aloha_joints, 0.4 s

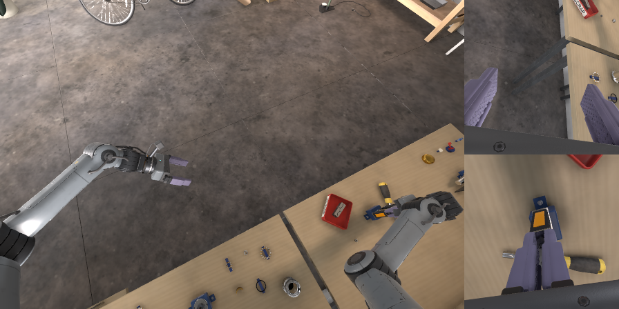R joints 10 15 56 71 17 -89 -4, 287 -672 147, 0 0 -100, 95 32 0, 9. L joints 42 50 -63 83 -57 24 -133, 462 171 260, -4 -80 -59, -89 -24 38, 94. Torso joints 712. Base. Camera 219 -2 971, 40 -2 -92, -4 -100 0
[0.737, 0.869, -1.095, 1.450, -0.987, 0.421, -2.320, 1.00, 0.178, 0.264, 0.977, 1.240, 0.304, -1.560, -0.062, 0.10, 0.712, 0.000, 0.000, 0.000]

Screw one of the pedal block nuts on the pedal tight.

[0.737, 0.867, -1.096, 1.446, -0.987, 0.422, -2.322, 1.00, 0.248, 0.285, 0.935, 1.153, 0.735, -1.515, 0.380, 0.00, 0.713, 0.000, 0.000, 0.000]
